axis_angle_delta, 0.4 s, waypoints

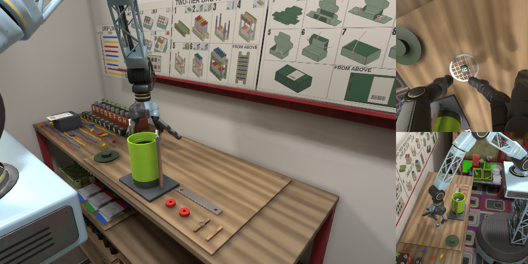R 636 371 857, -1 -1 -100, 90 -43 0, 34, tips 0 -32 176, 30 121 160, 0 24 178, -30 125 157. Base. Camera 81 -400 1275, 69 62 -38, 66 -75 -2

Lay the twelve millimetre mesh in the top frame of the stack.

position: 1.3 0.5 -1.6; rotation: 0.50 -0.86 -0.05 0.7; gripper: 2.2; thumb: 0.0 0.8 -0.1; index: 0.0 0.3 -0.3; middle: 0.0 -0.3 0.0; ring: 0.0 0.0 0.0
base: 0.0 0.0 0.0
